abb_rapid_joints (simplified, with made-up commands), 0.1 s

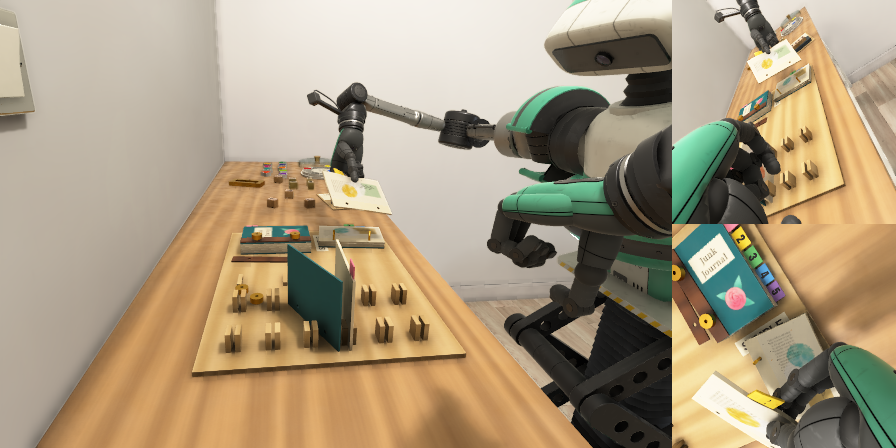R joints 78 78 -51 99 114 -90 90, 487 -284 143, -19 89 -42, 35 -34 -88, 0, tips 15 40 124, 23 54 126, 7 54 125, -10 43 56, -22 42 51. L joints 93 97 -68 124 139 -66 -57, 393 239 159, 5 -26 -97, -20 94 -26, 23, tips 17 -20 106, 17 -73 107, 6 -43 74, -10 -40 66, -21 -39 59. Torso joints 149. Base. Camera 626 559 330, -12 -94 -32, -99 11 3
T_ROB_R: MoveAbsJ [78.3,78.3,-51.0,99.4,114.4,-89.6,90.0], v10, fine, tool0;
T_ROB_R: g_MoveTo 0.0;
T_ROB_R: Set_thumb [15.1,40.1,124.3];
T_ROB_R: Set_index [23.2,54.0,125.5];
T_ROB_R: Set_middle [6.8,53.7,125.3];
T_ROB_R: Set_ring [-10.1,42.8,56.0];
T_ROB_R: Set_little [-21.8,41.6,51.2];
T_ROB_L: MoveAbsJ [93.2,97.1,-67.6,123.8,139.2,-65.9,-56.5], v10, fine, tool0;
T_ROB_L: g_MoveTo 23.2;
T_ROB_L: Set_thumb [16.7,-20.1,106.5];
T_ROB_L: Set_index [16.8,-73.4,107.5];
T_ROB_L: Set_middle [6.3,-43.3,74.0];
T_ROB_L: Set_ring [-9.8,-39.8,66.2];
T_ROB_L: Set_little [-21.1,-39.0,59.4];
Set_torso [148.8];
Set_base [0.0,0.0,0.0];

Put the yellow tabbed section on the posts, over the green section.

T_ROB_R: MoveAbsJ [74.2,81.3,-52.1,98.0,120.0,-86.4,91.5], v200, fine, tool0;
T_ROB_R: Set_thumb [16.2,57.1,117.5];
T_ROB_R: Set_index [21.6,46.2,122.3];
T_ROB_R: Set_middle [5.4,45.7,121.2];
T_ROB_R: Set_ring [-10.2,43.1,55.8];
T_ROB_R: Set_little [-21.3,41.2,51.6];
T_ROB_L: MoveAbsJ [93.2,97.0,-67.5,123.8,139.1,-66.0,-56.5], v10, fine, tool0;
T_ROB_L: g_MoveTo 23.6;
T_ROB_L: Set_thumb [16.4,-19.7,106.5];
T_ROB_L: Set_middle [6.3,-43.5,73.6];
T_ROB_L: Set_ring [-9.9,-39.8,66.1];
T_ROB_L: Set_little [-20.9,-38.9,59.5];
Set_base [0.0,0.1,0.0];
